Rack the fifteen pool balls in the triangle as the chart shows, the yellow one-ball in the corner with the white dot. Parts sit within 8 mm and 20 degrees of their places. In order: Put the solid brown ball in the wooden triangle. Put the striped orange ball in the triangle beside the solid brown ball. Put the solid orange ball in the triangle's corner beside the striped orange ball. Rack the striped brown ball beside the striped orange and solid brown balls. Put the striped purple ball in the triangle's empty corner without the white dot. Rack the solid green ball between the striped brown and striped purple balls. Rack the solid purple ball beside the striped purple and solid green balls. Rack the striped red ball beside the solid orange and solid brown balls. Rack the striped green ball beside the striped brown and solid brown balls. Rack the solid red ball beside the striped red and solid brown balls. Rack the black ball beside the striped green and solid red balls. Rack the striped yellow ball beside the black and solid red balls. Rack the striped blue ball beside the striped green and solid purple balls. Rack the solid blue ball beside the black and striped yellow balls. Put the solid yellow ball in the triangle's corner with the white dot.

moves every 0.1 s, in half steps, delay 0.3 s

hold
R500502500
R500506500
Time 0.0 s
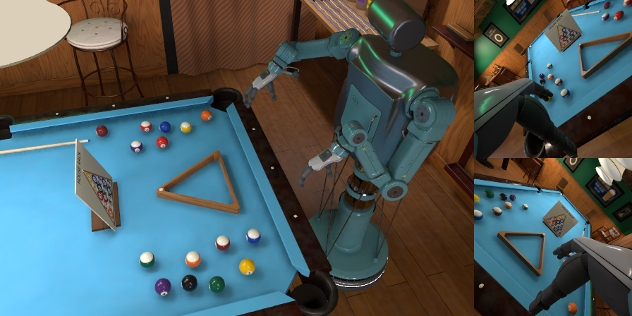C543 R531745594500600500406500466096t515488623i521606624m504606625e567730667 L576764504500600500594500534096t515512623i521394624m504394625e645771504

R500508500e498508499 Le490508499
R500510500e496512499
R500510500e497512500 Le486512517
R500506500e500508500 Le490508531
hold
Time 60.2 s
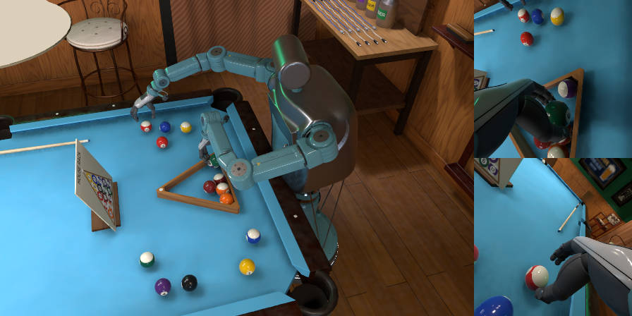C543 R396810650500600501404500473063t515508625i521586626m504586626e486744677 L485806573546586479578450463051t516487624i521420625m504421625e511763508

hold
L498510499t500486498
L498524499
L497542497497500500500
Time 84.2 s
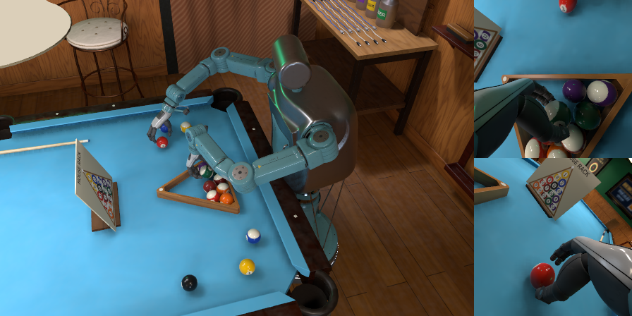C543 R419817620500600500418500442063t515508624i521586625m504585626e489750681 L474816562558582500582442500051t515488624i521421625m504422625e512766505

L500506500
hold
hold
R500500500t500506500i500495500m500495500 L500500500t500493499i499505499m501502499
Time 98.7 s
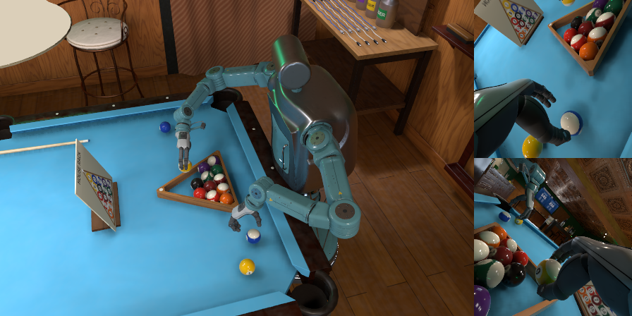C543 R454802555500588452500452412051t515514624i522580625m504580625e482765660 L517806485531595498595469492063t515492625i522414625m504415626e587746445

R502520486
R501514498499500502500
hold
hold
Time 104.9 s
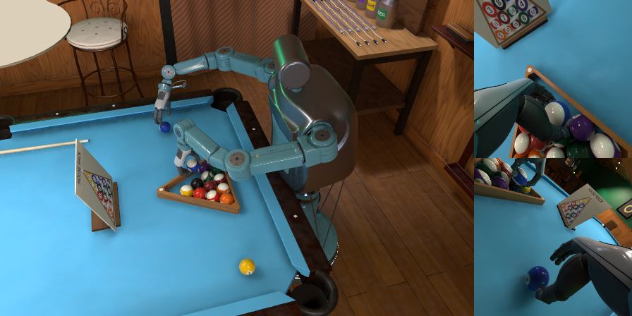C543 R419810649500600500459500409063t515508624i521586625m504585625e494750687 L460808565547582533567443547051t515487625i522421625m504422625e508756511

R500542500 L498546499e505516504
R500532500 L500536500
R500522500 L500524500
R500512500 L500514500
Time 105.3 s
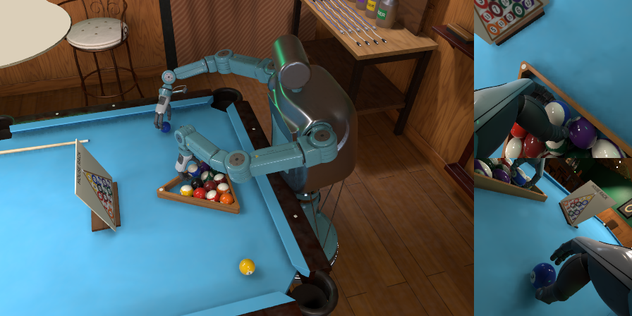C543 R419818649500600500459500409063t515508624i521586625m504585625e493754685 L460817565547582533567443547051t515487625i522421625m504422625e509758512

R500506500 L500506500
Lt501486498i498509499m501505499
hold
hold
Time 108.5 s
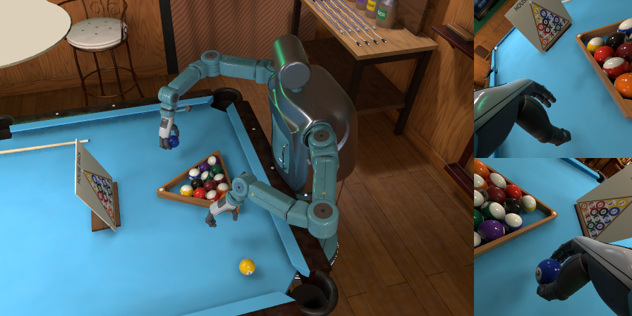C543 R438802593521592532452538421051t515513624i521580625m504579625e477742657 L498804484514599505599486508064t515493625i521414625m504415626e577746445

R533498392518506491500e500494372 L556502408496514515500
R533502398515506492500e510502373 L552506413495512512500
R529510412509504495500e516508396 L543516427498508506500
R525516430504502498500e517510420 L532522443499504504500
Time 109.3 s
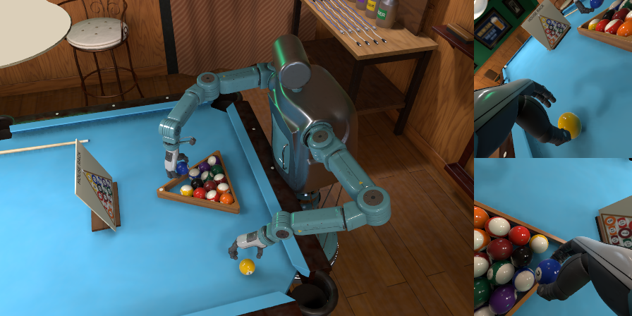C543 R450805555533582547452557433051t515513624i521580625m504579625e477742613 L516808452499600500600501493064t515493625i521414625m504415626e608736449

hold
R500500500
R500502500 L500502500
R500512500501500498500 L500510500
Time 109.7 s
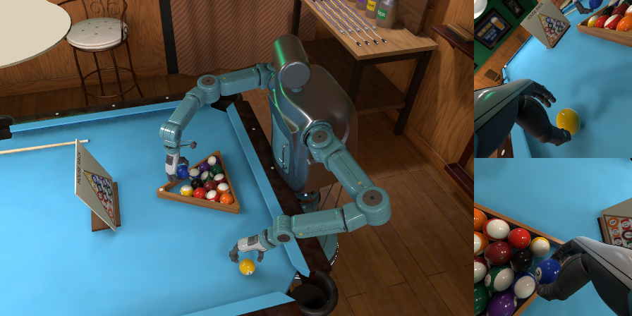C543 R450807555532583546452556433051t515513624i521580625m504579625e477743613 L516810452499600500600501493064t515493625i521414625m504415626e608736449

R500524500 L500520500500502497500
R501540498501498498500 L498532499
R498548499 L497540500
R500548500 L499538502
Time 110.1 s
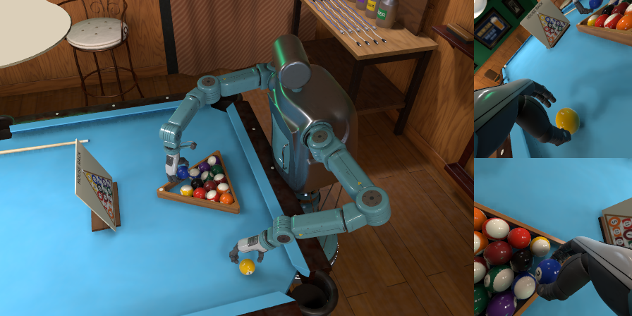C543 R451809555533582547453557433051t515513624i521580625m504579625e478745612 L516812452500600500600500492064t515493625i521414625m504415626e607736449

R500538500 L500530500
R500526500 L500522500
R500514500 L500514500
R500506500
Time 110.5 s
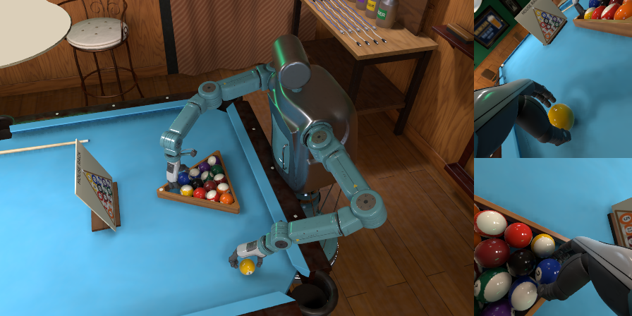C543 R450819555533582547454558433051t515513624i521580625m504579625e479750610 L516819452500600500600500492064t515493625i521414625m504415626e604738448

hold
hold
hold
Rt500507500i499495500m500497500 L501500498t500495500i500505500m500505500
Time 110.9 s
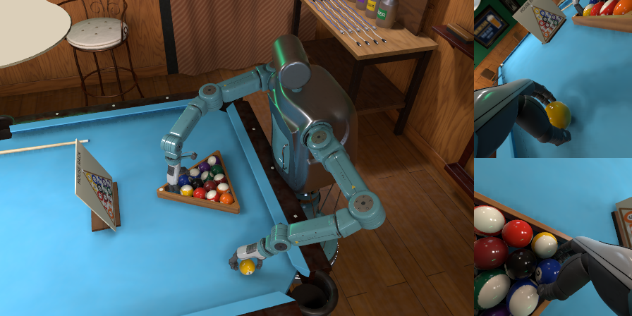C543 R450821555533582547453557433051t515513624i521580625m504579625e480752610 L516821452500600500600500492064t515493625i521414625m504415626e603739448

Rt500499500i500499500m500499500 L501502498
Ri500501500m500501500 Li500505500m500506500
Rt500499500i500502500m500502500 Lt500496500i500505500m500506500
R498494496t500498500i500502500m500503500 Lt500501500i499500500m500506500
R495484493t500497500i500503500m500503500 Lt500498500i500501500m500501499
R493470489t500496500i500504500m500504500 Lt500492500i500504500m500501499
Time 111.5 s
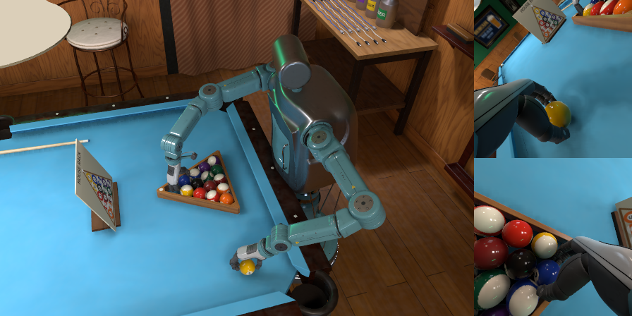C543 R450821555533582547453557433054t515512624i521581626m504581626e480751610 L516821452500600500600500492054t515489625i521419626m504420626e603739448

R489456488 Lt501486499i500507499m501502499
R484438500499504502500 Lt501486498i500508499m501504499
R480428517496506505500 Lt501486498i499509499m500506499
R482440556492510509500 L500492500
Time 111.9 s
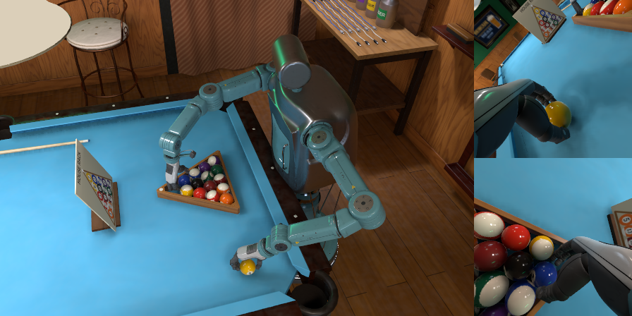C543 R449815553533582547453557433062t515508624i521585626m504585626e480749607 L516821452500600500600500492052t515488625i521420626m504421625e603739448

R488460586489512509500 L499480502m500506499
R494476604488514511500 L497460503
R497484607488514511500 L495446506
R498488608489514509500 L483434520500504500500
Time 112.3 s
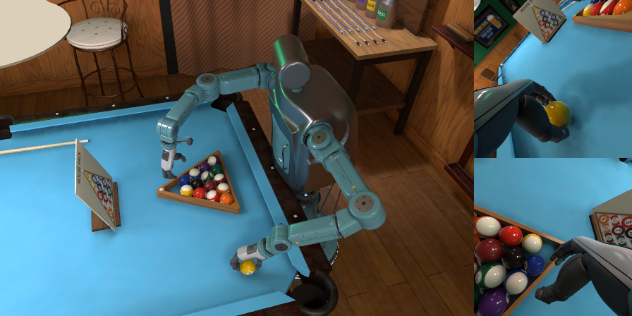C543 R445803563531586541446551433063t515508624i521586626m504585626e475742624 L516820452500600500600500492051t516487624i521421625m504422625e604738448

R498488608489514509500 L468432538500510500500
R498490608489514509500 L450448560502516501500
R497490607489514509500 L439472576502520501500
R497490607491514511500 L432488584500522503500
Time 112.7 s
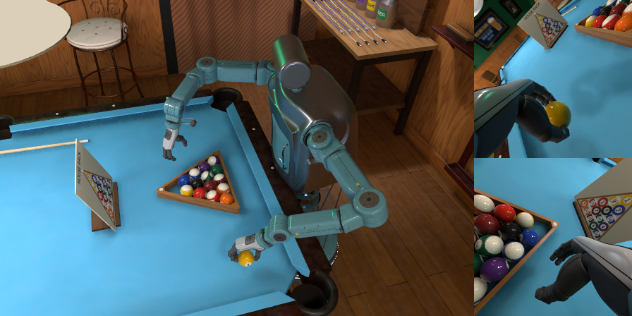C543 R444800585527592530435540436063t515508624i521586626m504585626e476741653 L512807456500600500599500489051t516487624i521421625m504422625e605737448

R495488608490514512500e556494604 L430494587502524504500
R498488608488514511500e564492598 L430496587503524503500e410526492
R498488608489512509500 L430496587503522503500e405522499
R496490604489512509500 L430496587500522503500e405522504
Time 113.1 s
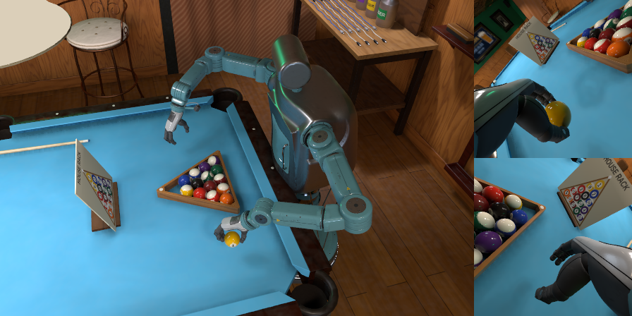C543 R443798608521596520425529440063t515508624i521586626m504585626e486741677 L499803474499600501596502473051t516487624i521421625m504422625e590743445

R496492601492512509500 L431500586500522503500e404522511
R496492586495508506500 L431496586502524504500e404518519
R498494568 L431498586502524504500
R498496546 L431496586502522504500t499486498i500509499
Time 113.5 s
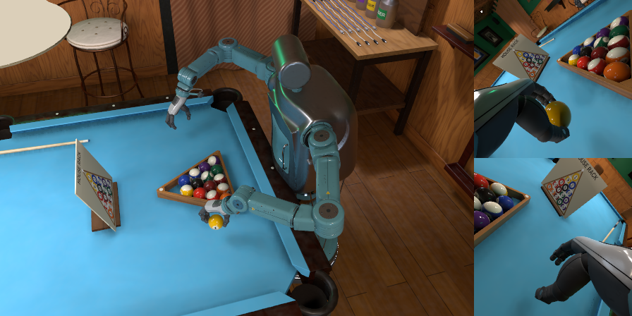C543 R443795630515598511418518446063t515508624i521586626m504585626e501740694 L484803492497600502591503458051t516487624i521421625m504422625e570748446

R498496527 L431496586500522503500
R498498514 L431496586500522503500
L431498586503522503500
L431498586502524504500e415506562
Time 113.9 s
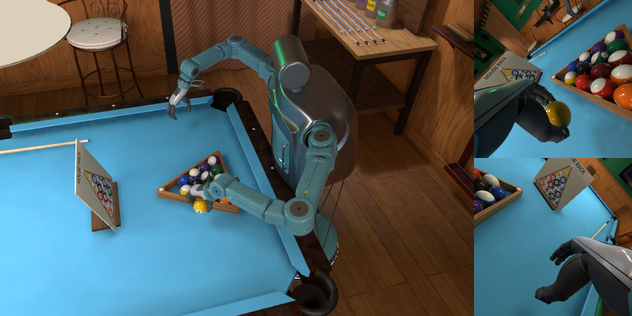C543 R442794640514599509417517446063t515508624i521586626m504585626e507740699 L469802511496600504582505443051t515487624i521421625m504422625e549751453

R501500498 L431496586502522504500e418502570
L432496584500520503500e424504575
L435500581500518503500t502486499e432508578
L445510569500512503500e445508572
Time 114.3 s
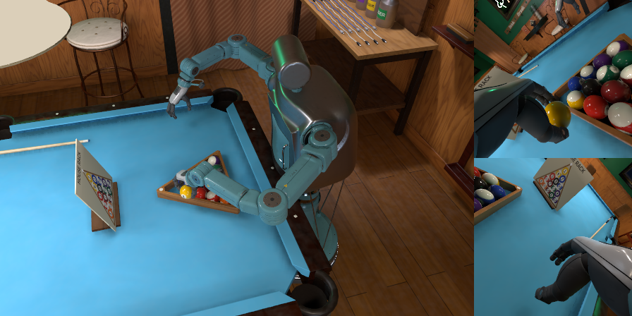C543 R442794641514598510417517446063t515508624i521586626m504585626e508740699 L454802529495600505571507430051t514487624i521421625m504422625e531753466

L458514553
L474518531
L490520512502500501500
L499514502
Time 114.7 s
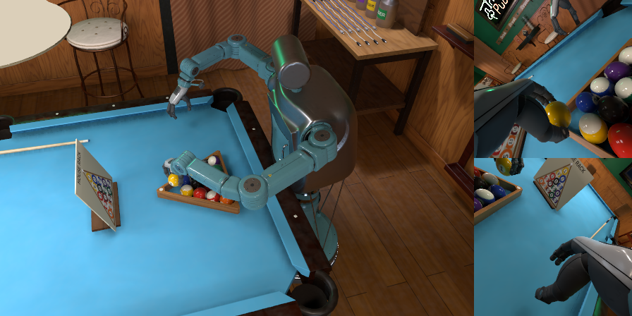C543 R442794641514598510417517446063t515508624i521586626m504585626e508740699 L442804544495600506564508424052t515487624i521421625m504422625e518755482

hold
hold
L498506499
L497516500
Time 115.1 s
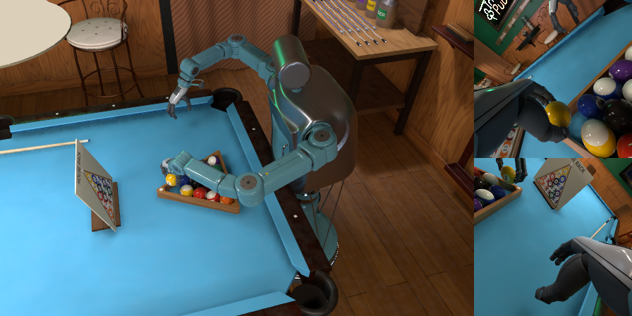C543 R442794641514598510417517446063t515508624i521586626m504585626e508740699 L441807546494600507564509424052t515487624i521421625m504422625e518757484

L497528500
L499536502
L499534502
L500528500
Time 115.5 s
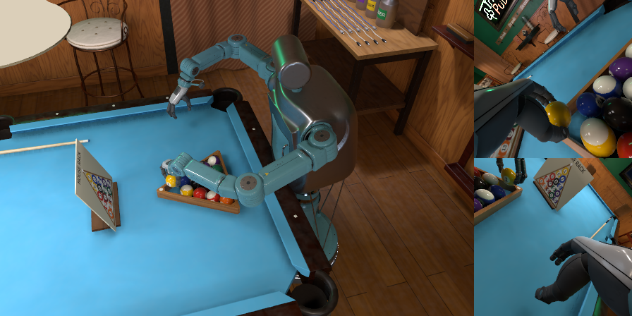C543 R442794641514598510417517446063t515508624i521586626m504585626e508740699 L441810546494600507564509424052t515487624i521421625m504422625e518758485

L500518500
L498510499
L500504500
hold
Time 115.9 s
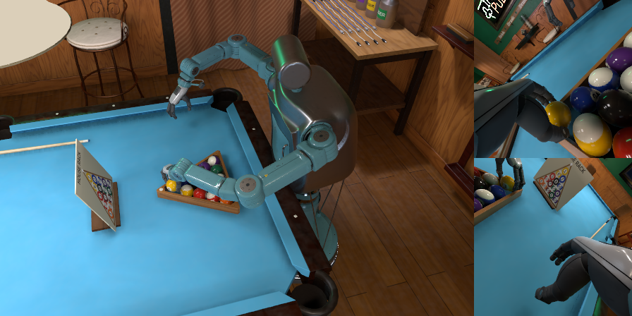C543 R442794641514598510417517446063t515508624i521586626m504585626e508740699 L440816546494600507564509424052t515487624i521421625m504422625e518762486

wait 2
L500500500t500493500i500505500m500503500
Lt501500500i500501500m500501500
L500500500t500501500i500499500m500499500
Lt500501500i500498500m500498500
Lt500503500i500496500m500495500
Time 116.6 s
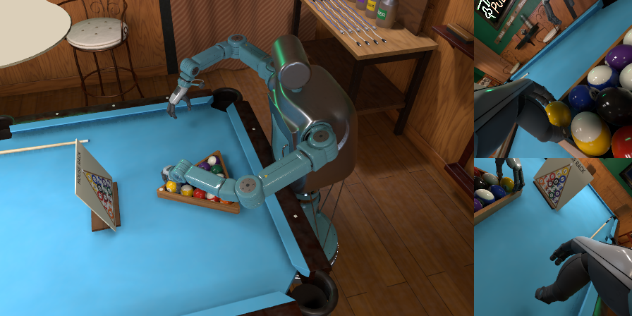C543 R442794641514598510417517446063t515508624i521586626m504585626e508740699 L440817546494600507564509424052t515488625i521421626m504422626e518762487

Lt500504500i500494500m500493500
hold
hold
hold
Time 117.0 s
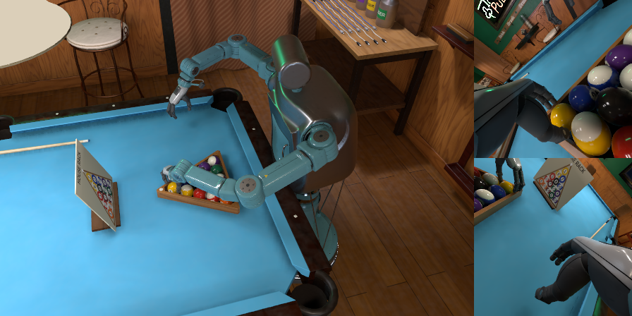C543 R442794641514598510417517446063t515508624i521586626m504585626e508740699 L440817546494600507564509424057t515490625i521418626m504419626e518762487

Lt499501500
L500496500
L501490498
L501476496
L502460494
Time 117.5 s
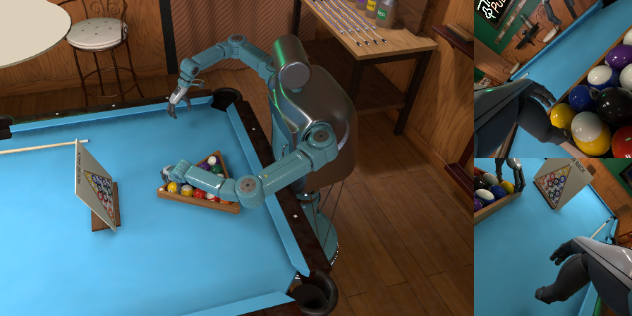C543 R442794641514598510417517446063t515508624i521586626m504585626e508740699 L440817546494600507564509424063t516492625i521414626m504414626e518762487

L510446485498496499500e503464474
L520438470497490497500
L531438450497484495500
L541446432498480493500
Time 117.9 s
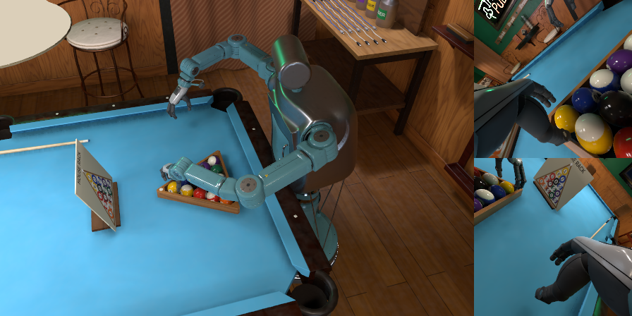C543 R442794641514598510417517446063t515508624i521586626m504585626e508740699 L441811545494600507564509424064t515493625i521414626m504414626e518758483

L547454422498476493500
L551462417498476493500
L551464417496478492500e557468441
L550466419496478492500e556468448
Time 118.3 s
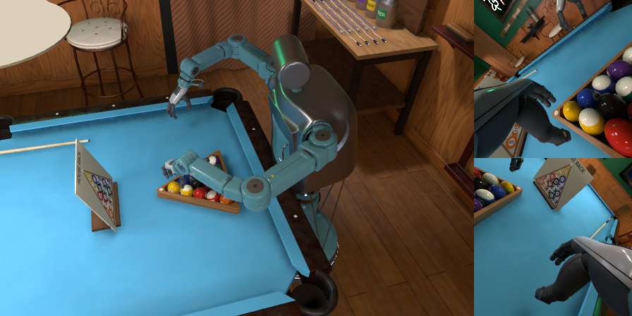C543 R442794641514598510417517446063t515508624i521586626m504585626e508740699 L448799533497600504574505432064t515493625i521414626m504414626e526750470

L543468427497482495500e552474457
L536474439498488496500
L526480457
L519488471
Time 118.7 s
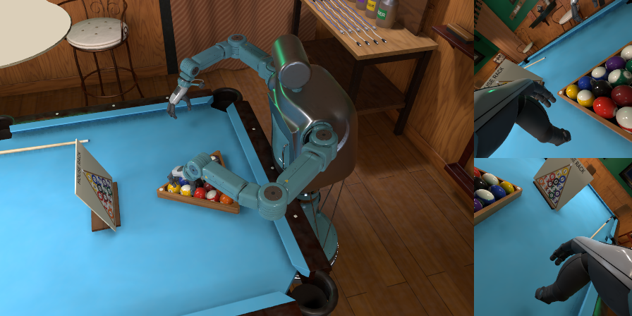C543 R442794641514598510417517446063t515508624i521586626m504585626e508740699 L459791515501600501584500446064t515493625i521414626m504414626e538744458

L510494485
L502498494
hold
hold
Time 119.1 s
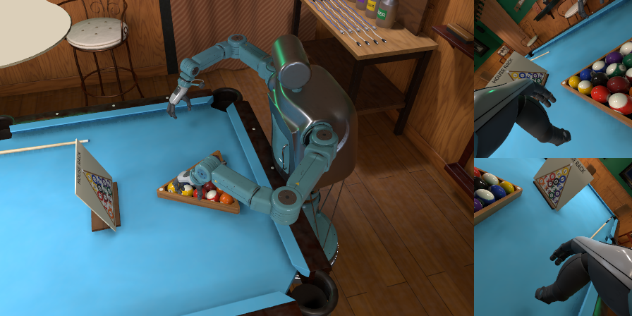C543 R442794641514598510417517446063t515508624i521586626m504585626e508740699 L464787507502600501586499449064t515493625i521414626m504414626e544743455

hold
hold
hold
hold
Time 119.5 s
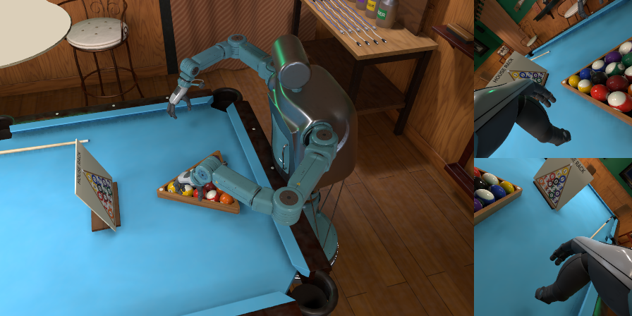C543 R442794641514598510417517446063t515508624i521586626m504585626e508740699 L464787507502600501586498449064t515493625i521414626m504414626e544743455

hold
hold
hold
hold
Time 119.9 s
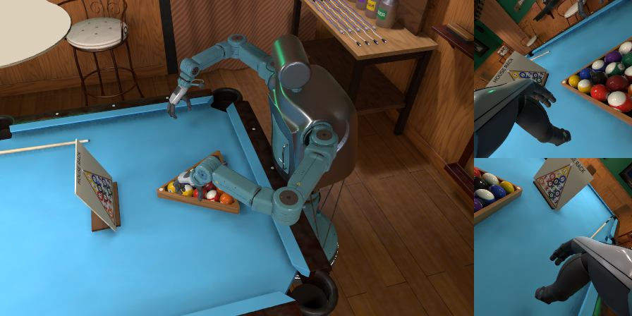C543 R442794641514598510417517446063t515508624i521586626m504585626e508740699 L464787507502600501586498449064t515493625i521414626m504414626e544743455

hold
hold
hold
hold
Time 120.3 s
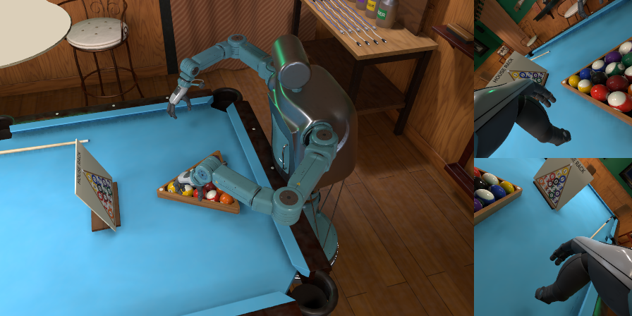C543 R442794641514598510417517446063t515508624i521586626m504585626e508740699 L464787507502600501586498449064t515493625i521414626m504414626e544743455

done
